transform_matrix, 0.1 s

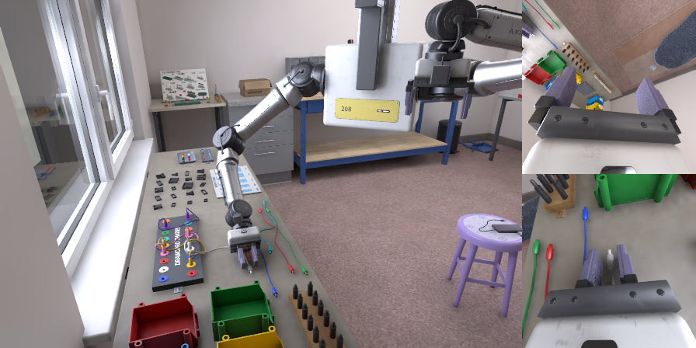R 546 -203 26, 65 61 -46, 68 -73 0, 27. L 429 221 482, 0 0 -100, 0 100 0, 94. Base. Camera 1225 250 634, -80 -47 -37, -49 87 -4
right matrix: 0.334 0.680 0.653 0.546 0.309 -0.733 0.606 -0.203 0.890 -0.001 -0.455 0.026; gripper: 0.027
left matrix: -1.000 0.000 -0.001 0.429 0.000 1.000 0.000 0.221 0.001 0.000 -1.000 0.482; gripper: 0.094
base: 0.000 0.000 0.000

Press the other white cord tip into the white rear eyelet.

right matrix: 0.335 0.680 0.653 0.547 0.311 -0.734 0.604 -0.203 0.889 0.001 -0.457 0.022; gripper: 0.000
left matrix: -1.000 -0.001 0.000 0.429 -0.001 1.000 -0.001 0.221 0.000 -0.001 -1.000 0.482
